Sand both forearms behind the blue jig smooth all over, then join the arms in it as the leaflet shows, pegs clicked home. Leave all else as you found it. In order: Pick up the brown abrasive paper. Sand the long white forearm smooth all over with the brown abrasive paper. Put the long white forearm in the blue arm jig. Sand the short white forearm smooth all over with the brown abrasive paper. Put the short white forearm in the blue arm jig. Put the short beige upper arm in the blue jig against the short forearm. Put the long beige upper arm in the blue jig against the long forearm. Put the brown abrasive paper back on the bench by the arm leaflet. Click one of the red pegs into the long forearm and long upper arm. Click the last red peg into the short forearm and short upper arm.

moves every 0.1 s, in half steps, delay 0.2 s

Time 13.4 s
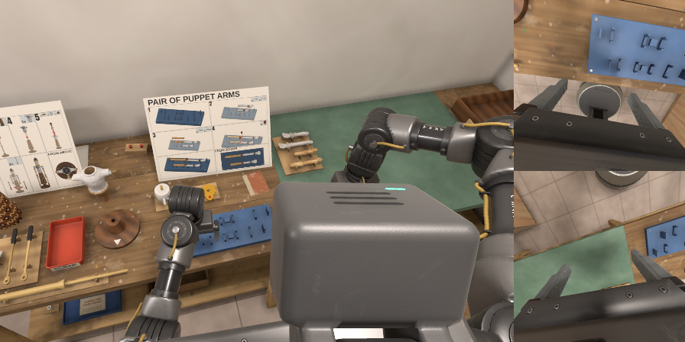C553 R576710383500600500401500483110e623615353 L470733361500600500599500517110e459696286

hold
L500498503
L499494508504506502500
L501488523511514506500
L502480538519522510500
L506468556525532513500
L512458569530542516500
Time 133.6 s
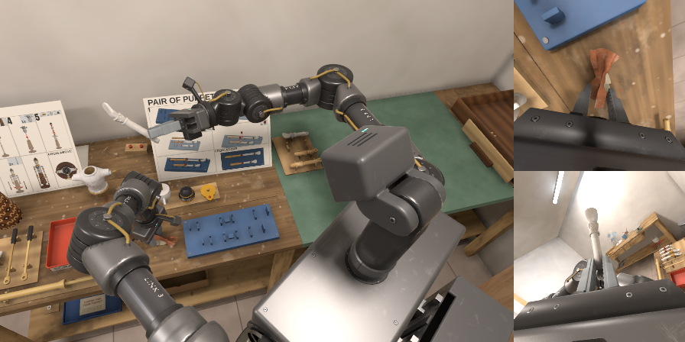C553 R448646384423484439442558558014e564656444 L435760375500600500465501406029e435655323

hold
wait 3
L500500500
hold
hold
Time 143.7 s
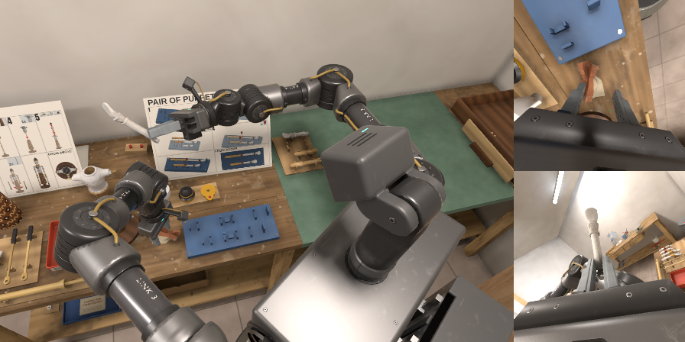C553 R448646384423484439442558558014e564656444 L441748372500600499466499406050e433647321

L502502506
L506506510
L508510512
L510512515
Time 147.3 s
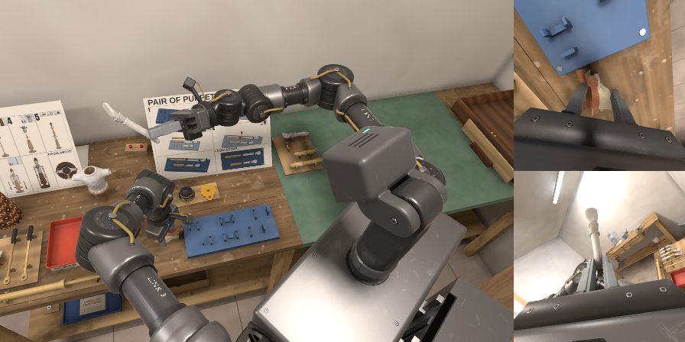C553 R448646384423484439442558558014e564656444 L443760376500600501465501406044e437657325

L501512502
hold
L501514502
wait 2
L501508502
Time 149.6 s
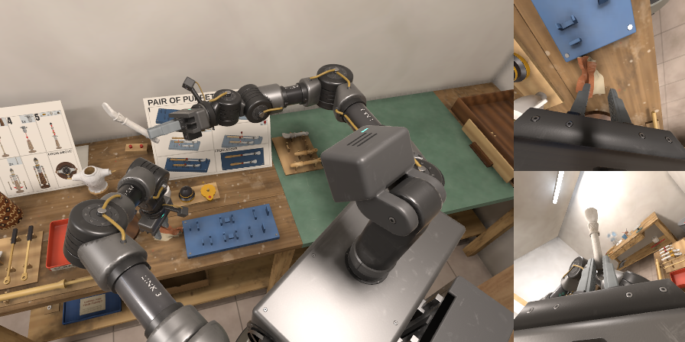C553 R448646384423484439442558558014e564656444 L440750377500600499466499406033e436650324

L495524510
L498528501
L499528498
L499526498
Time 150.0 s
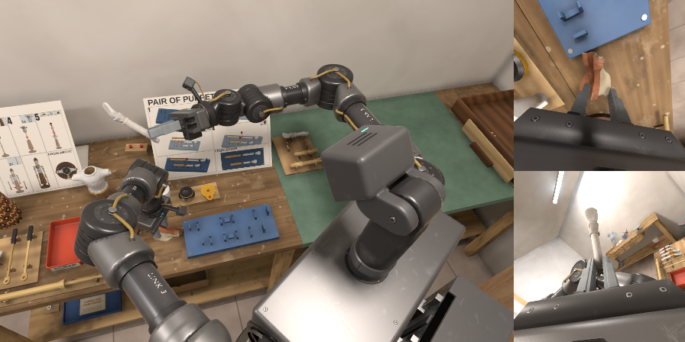C553 R448646384423484439442558558014e564656444 L439755379500600500465500406033e438654326

L500522500
L501514502
hold
hold
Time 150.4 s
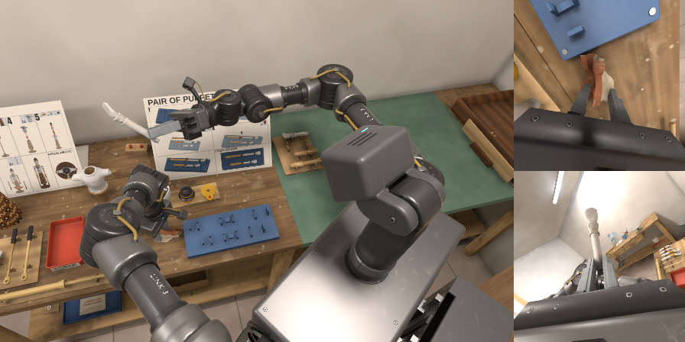C553 R448646384423484439442558558014e564656444 L439759379500600500466500406033e439657327

hold
L500502500
L500506500
L502508499
L502508499
L502510499
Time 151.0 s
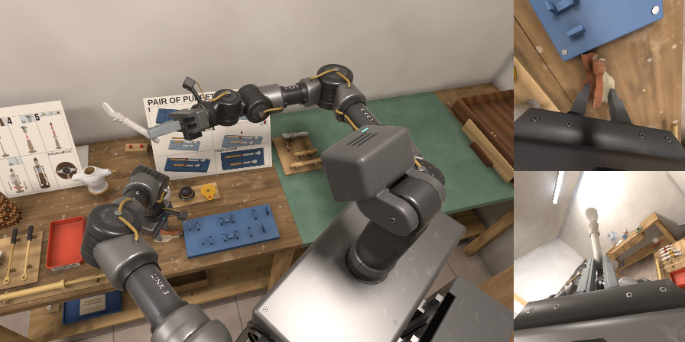C553 R448646384423484439442558558014e564656444 L439760379500600500466500406033e440658327

hold
hold
L502508499
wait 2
L502508499497500500490
L502508499497500500490
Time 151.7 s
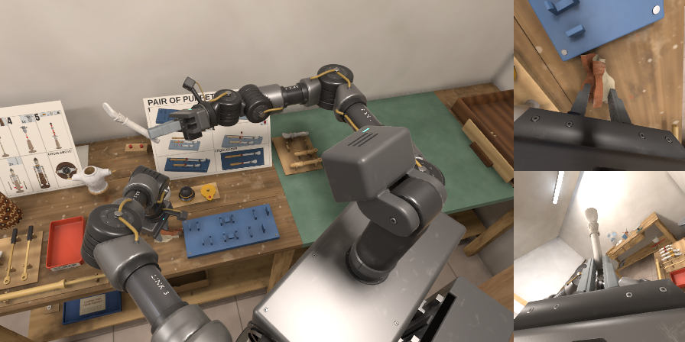C553 R448646384423484439442558558014e564656444 L439760379500600500466500406033e439658327

L502508499499500498490
L499508496500500500490
L499508496500500500490
L499508496498500501490
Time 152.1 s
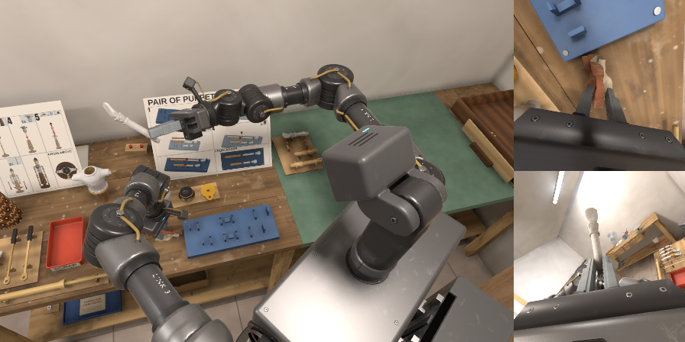C553 R448646384423484439442558558014e564656444 L439760380500600500466500406019e440658327

L499508498497500500493
L500508500497500500495
hold
L500510497500500500500
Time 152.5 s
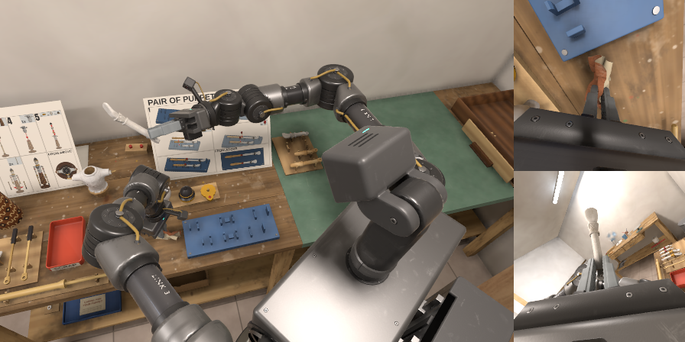C553 R448646384423484439442558558014e564656444 L439760379500600499466499406006e440658327

hold
hold
L502510499500500500490
hold
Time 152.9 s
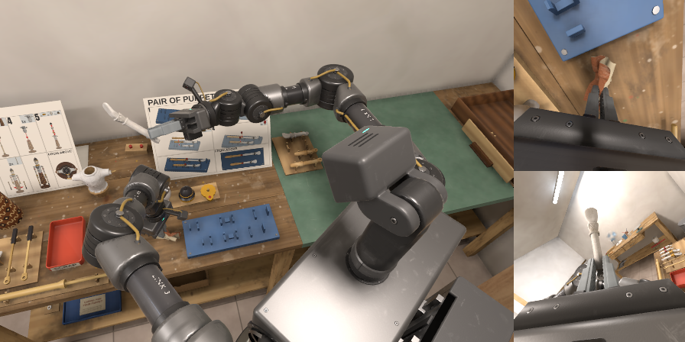C553 R448646384423484439442558558014e564656444 L439760379500600500466500406005e440658327

hold
hold
hold
hold
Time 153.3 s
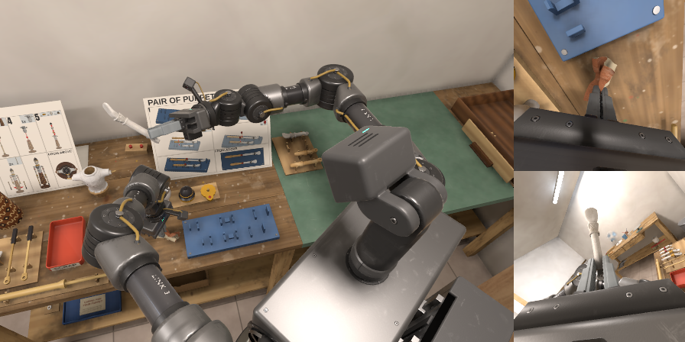C553 R448646384423484439442558558014e564656444 L439760379499600500466500406002e440658327

L502500499
L502490499
L500470500
L500450500
L500440500
L499442498
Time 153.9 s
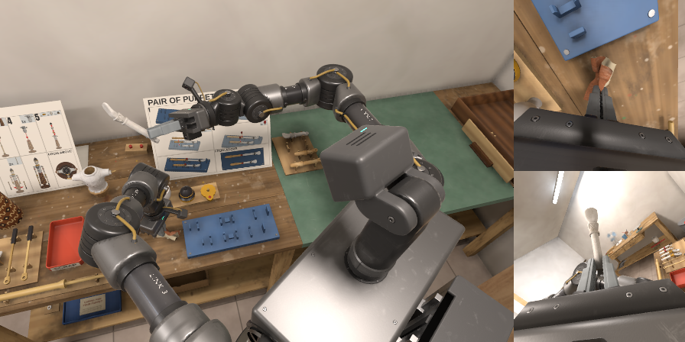C553 R448646384423484439442558558014e564656444 L439755379500600500466500406002e438654326

L500454500
L499470498
L500486500
hold
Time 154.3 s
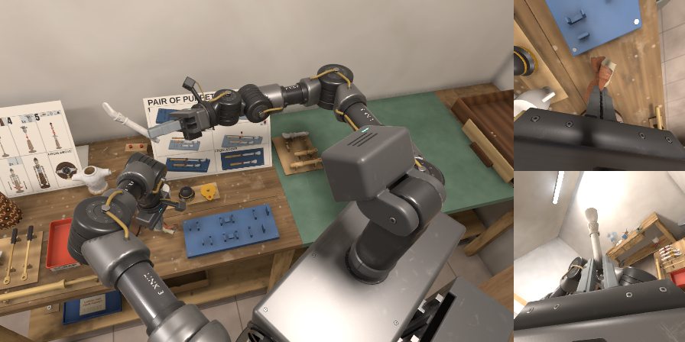C553 R448646384423484439442558558014e564656444 L439746379500600500466500406002e437648325

hold
hold
R501498502494506508500 L500460500
R503496503485514516500 L500416500500500497500
R505496506480518520500 L494360500508500485500
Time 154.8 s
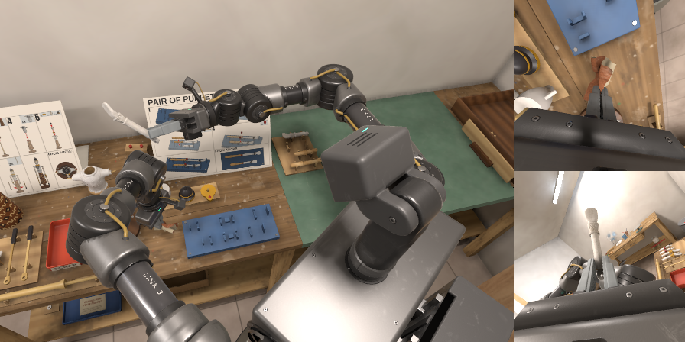C553 R448646384423484439442558558014e564657444 L439745379500600500466499406002e437646325

R507494508480518520500 L490332498515502471500e458400431
R504496505488512513500 L483312499526502456500e449404409
L480308499531502444500
R499498498498502501500 L476304500534502438500
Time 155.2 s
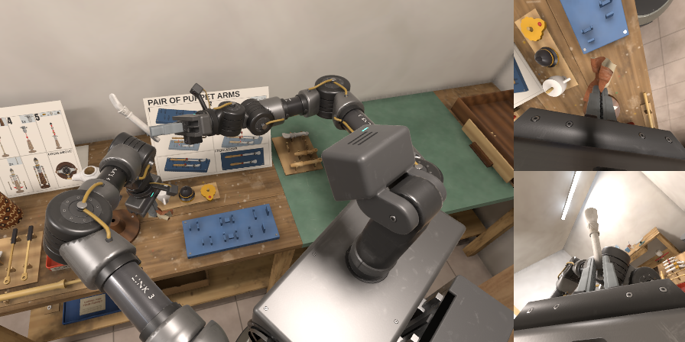C553 R449645385420467450441557557014e564668442 L438718379511599506466510407002e430628313

L476302500535502437500
L474298501537502439500
L476298500537502439500
L473298500537502439500
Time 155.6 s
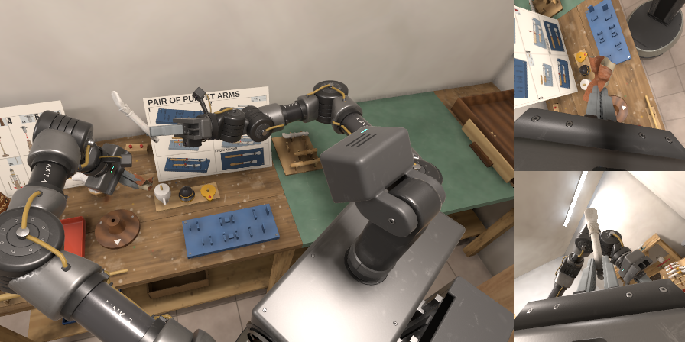C553 R449645385419466452442557558014e564668442 L433680379548583527475543413002e424618299

L476304500535502440500
L489342499532502448500
L507394502527500458500
L527464506520496472500
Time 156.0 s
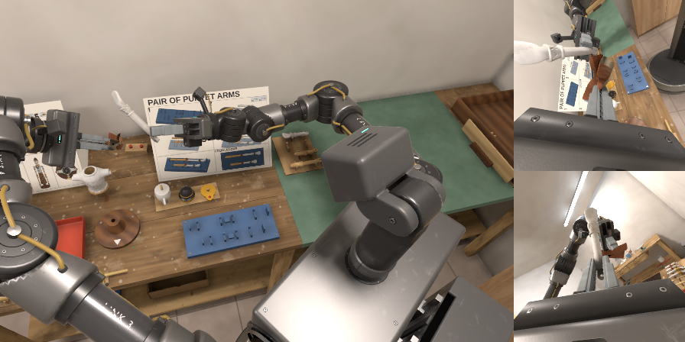C553 R449645385419466452442557558014e564668442 L428641379575551543497567426002e427610299

L538514507512494484500e458574473
L544538504506496492500e450596464
L535534501505496496500e458592465
L527524500503496497500e471572470
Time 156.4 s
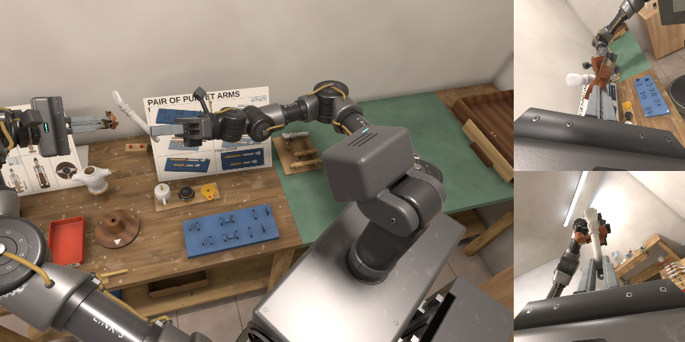C553 R449645385419466452442557558014e564668442 L434635380581532549510575435002e420623294

L514512501
hold
hold
hold
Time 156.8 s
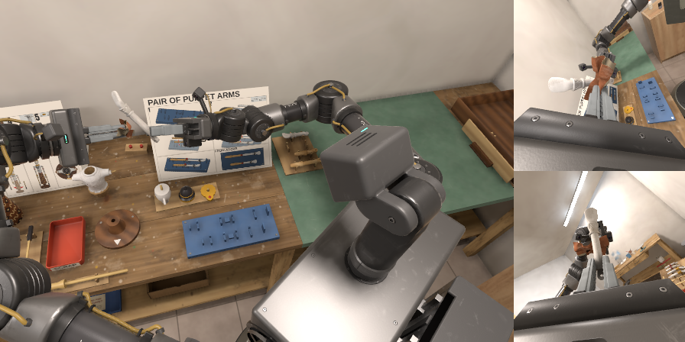C553 R449645385419466452442557558014e564668442 L438639380580530551512576436002e416632290

hold
hold
L509502508503498497500
L519504515505496496500
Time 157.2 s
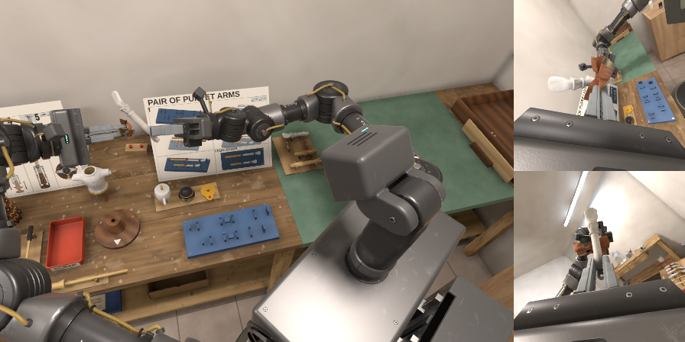C553 R449645385419466452442557558014e564668442 L438639380580530551513576436002e416632290

L523506517506494495500
L517504514508494493500e488548484
L514504509
L510504505
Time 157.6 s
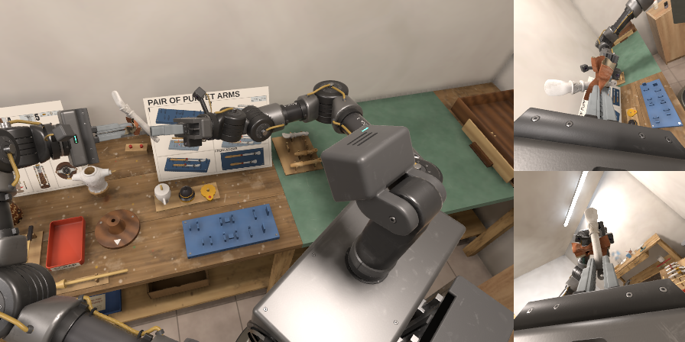C553 R449645385419466452442557557014e564668442 L442640383580526555517578439002e415640289

L501508507495504504500
L495508510491508511500
L503494500486514515500
L516486488483516517500e528404523
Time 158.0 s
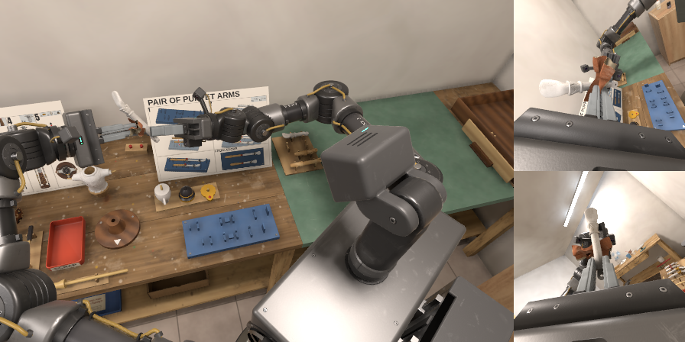C553 R449645385419466453442557558014e564668442 L442641385580528553514577438002e416637291

L510494494483518517500
L492512509485516516500
L491506508483516517500
L508490493482516519500
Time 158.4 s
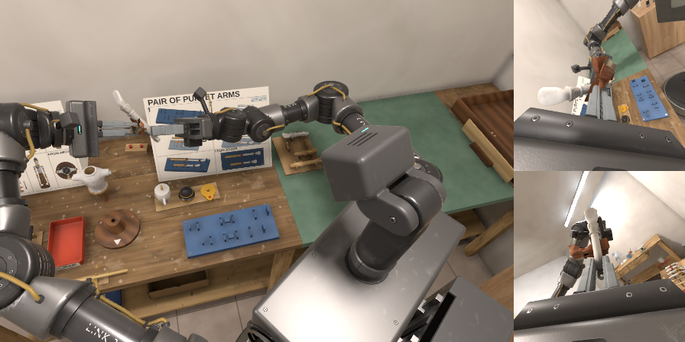C553 R449645385419465453442557558014e564668442 L443641384582541540499571429002e424619299

L509490492482516519500
L494508505483518517500
L493506504483518517500
L509492492483518517500e538468522
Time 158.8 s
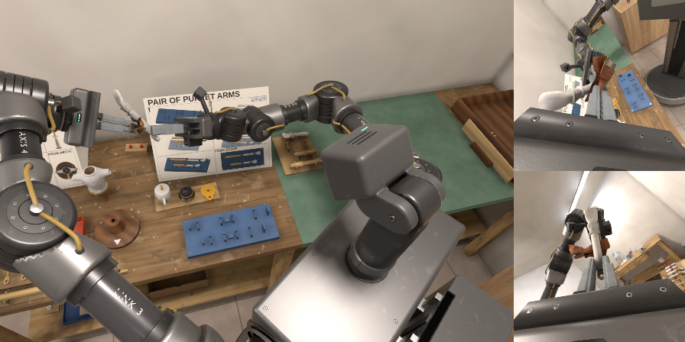C553 R449645385419465453442557558014e564668442 L442641384580554526484561423002e435607308

L509490495486512515500e524476509
L494506505491510511500e518508527
L489510509e510520526
L500502503e497502497
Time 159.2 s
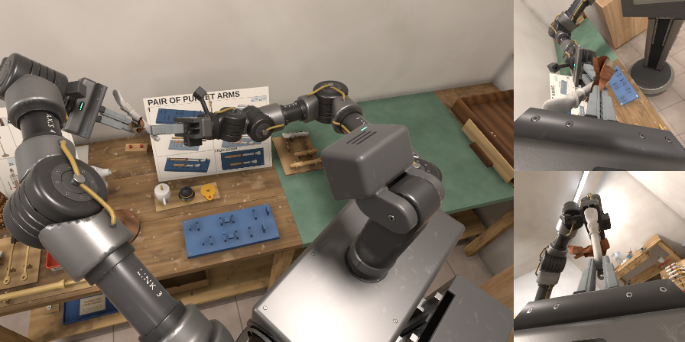C553 R449645385419465452441557557014e564668442 L442640384576564513471551419002e441604314

L508494493505494493500e473488460
L505492488512488487500e450498437
L498492489518482481500
L489492494521480479500
